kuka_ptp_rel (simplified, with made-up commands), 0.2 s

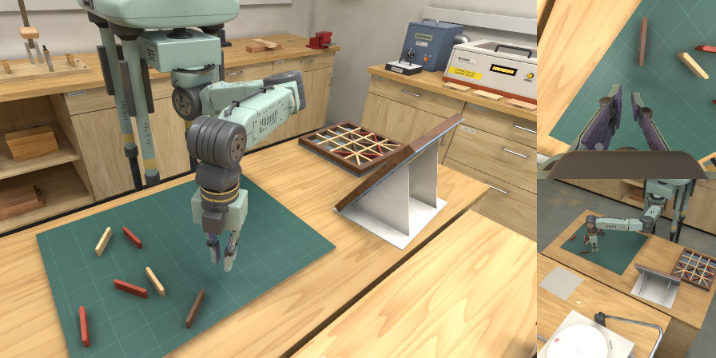R joints -19 107 89 80 -107 -94 -13, 757 -225 80, -1 1 -100, -76 -65 1, 15. Torso joints 618. Base. Camera 1146 -441 548, -65 53 -55, 61 79 4

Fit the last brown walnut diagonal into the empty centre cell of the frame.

PTP_REL {A1 7.98, A2 -0.66, A3 1.78, A4 -9.48, A5 1.03, A6 -0.98, A7 1.99}
SET_torso({t1 -1.8})
